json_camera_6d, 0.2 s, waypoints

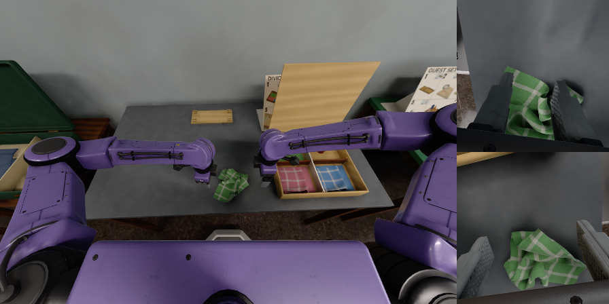R 137 88 630, 0 54 84, 1 84 -54, 92. L -88 115 635, 0 54 84, 12 -84 54, 43. Base. Head 0 57. Camera 709, 0 -54 -84
{"right": {"position": [0.137, 0.088, 0.630], "rotation": [1.000, -0.011, 0.009, 0.014, 0.840, -0.542], "gripper": 0.092}, "left": {"position": [-0.088, 0.115, 0.635], "rotation": [-0.992, -0.107, 0.063, 0.124, -0.835, 0.536], "gripper": 0.043}, "base": [0.000, 0.000, 0.000], "head": [-0.001, 1.001]}

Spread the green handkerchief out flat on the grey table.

{"right": {"position": [0.138, 0.088, 0.630], "rotation": [1.000, -0.011, 0.009, 0.014, 0.840, -0.542], "gripper": 0.092}, "left": {"position": [-0.061, 0.157, 0.646], "rotation": [-0.936, -0.299, 0.186, 0.352, -0.788, 0.506], "gripper": 0.032}, "base": [0.000, 0.000, 0.000], "head": [-0.001, 1.000]}
